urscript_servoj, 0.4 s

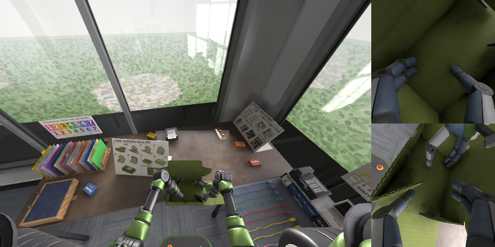R joints 1 -6 90 21 -102 -44, 414 -85 65, 24 72 -65, 74 30 60, 73, tips 0 -45 146, 12 45 147, -12 44 147. L joints -13 -1 81 40 -92 42, 435 40 22, 25 -23 -94, -77 -63 -5, 66, tips 0 42 145, 12 -41 147, -12 -41 146. Torso joints 763. Base. Camera 112 -2 974, 73 -2 -69, -2 -100 0
servoj([0.0132, -0.1076, 1.5698, 0.3722, -1.7741, -0.7723]) # right
rq_move(108) # right
set_thumb([0.000, -0.045, 0.146]) # right
set_index([0.012, 0.045, 0.147]) # right
set_middle([-0.012, 0.044, 0.147]) # right
servoj([-0.2308, -0.0137, 1.4171, 0.6965, -1.6077, 0.7365]) # left
rq_move(121) # left
set_thumb([0.000, 0.042, 0.145]) # left
set_index([0.012, -0.041, 0.147]) # left
set_middle([-0.012, -0.041, 0.146]) # left
set_torso([0.763])
set_base([0.000, 0.000, 0.0000])

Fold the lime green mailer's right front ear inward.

servoj([-0.0634, -0.0742, 1.5262, 0.3536, -1.8362, -0.8750]) # right
rq_move(109) # right
set_thumb([0.000, -0.045, 0.145]) # right
set_index([0.012, 0.044, 0.146]) # right
set_middle([-0.012, 0.044, 0.146]) # right
servoj([-0.2317, -0.0092, 1.3894, 0.6950, -1.5872, 0.7247]) # left
rq_move(120) # left
set_index([0.012, -0.042, 0.147]) # left
set_middle([-0.012, -0.042, 0.147]) # left
set_base([0.000, 0.000, 0.0002])
